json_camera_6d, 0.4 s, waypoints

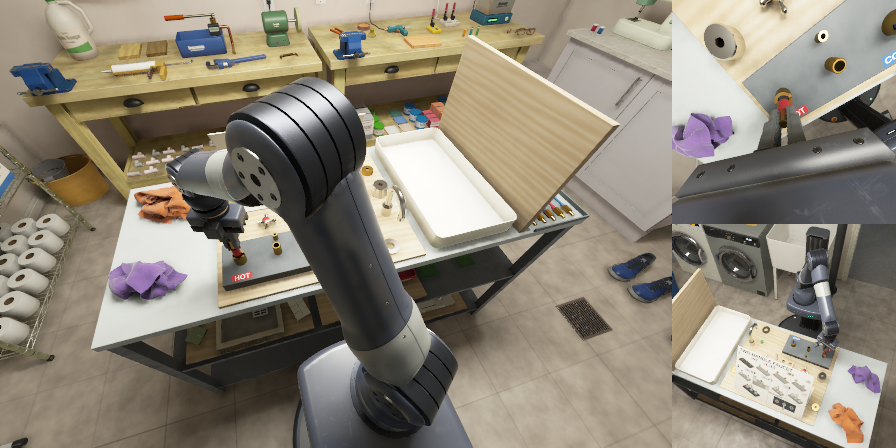R -254 46 669, 1 62 78, 100 3 -3, 11. Base. Head -17 52. Camera 682, 0 -62 -79
{"arm": {"position": [-0.254, 0.046, 0.669], "rotation": [0.041, -0.784, 0.619, 0.999, 0.029, -0.030], "gripper": 0.011}, "base": [0.000, 0.000, 0.000], "head": [-0.300, 0.903]}

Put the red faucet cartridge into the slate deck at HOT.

{"arm": {"position": [-0.254, 0.050, 0.676], "rotation": [0.042, -0.784, 0.619, 0.999, 0.029, -0.030], "gripper": 0.009}, "base": [0.001, 0.000, 0.000], "head": [-0.296, 0.901]}
